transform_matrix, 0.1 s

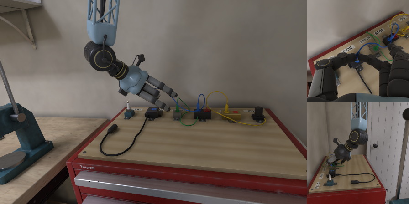R 598 -407 95, 41 -61 -68, -85 -53 -4, 3, tips 0 -16 158, 30 93 177, 0 10 161, -30 93 177. Camera -116 -314 315, 94 -12 -33, -16 -98 -9
matrix: 0.335 -0.848 0.411 0.598 -0.587 -0.529 -0.613 -0.407 0.737 -0.036 -0.675 0.095; gripper: 0.003; thumb: 0.000 -0.016 0.158; index: 0.030 0.093 0.177; middle: 0.000 0.010 0.161; ring: -0.030 0.093 0.177

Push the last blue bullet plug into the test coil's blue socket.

matrix: 0.325 -0.847 0.421 0.596 -0.585 -0.530 -0.614 -0.404 0.743 -0.047 -0.668 0.084; gripper: 0.000; thumb: 0.000 -0.007 0.153; index: 0.030 0.094 0.176; middle: 0.000 -0.003 0.153; ring: -0.030 0.094 0.177
